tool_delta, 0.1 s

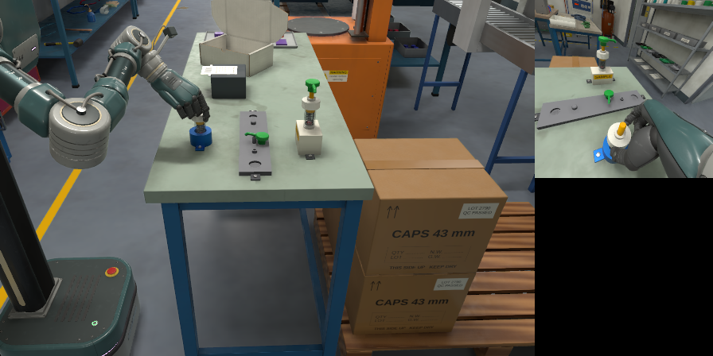R -168 472 978, 25 92 31, 79 0 -61, 24, tips 17 19 124, 14 71 125, 6 45 63, -10 43 56, -22 42 51. Base. Camera 554, 1 56 83, 100 -2 0

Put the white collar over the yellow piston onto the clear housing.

R496499507501499500485t501535488i505466487m500500501r500500500l500500500 B500500500
